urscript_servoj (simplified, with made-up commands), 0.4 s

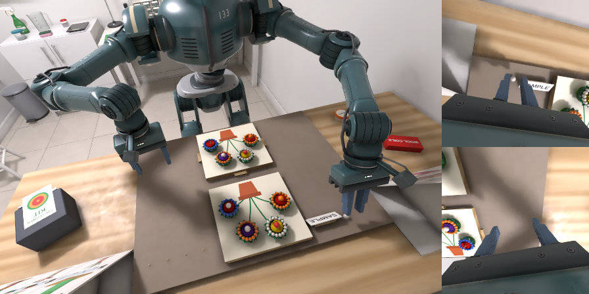R joints 80 51 -74 103 -94 99 40, 462 -241 126, 0 0 -100, 18 -98 0, 70. L joints 83 25 -87 51 -103 65 26, 694 222 69, 38 -3 -92, -4 -100 2, 22. Torso joints 362. Base. Camera 857 -102 568, -67 9 -74, 23 97 -9
right: servoj([1.3995, 0.8872, -1.2935, 1.7923, -1.6466, 1.7322, 0.7026])
right: rq_move(93)
left: servoj([1.4506, 0.4350, -1.5174, 0.8866, -1.8059, 1.1415, 0.4519])
left: rq_move(204)
set_torso([0.362])
set_base([0.000, 0.000, 0.0000])

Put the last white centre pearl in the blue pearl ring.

left: servoj([1.4683, 0.3840, -1.5394, 0.8441, -1.8596, 1.2044, 0.7540])
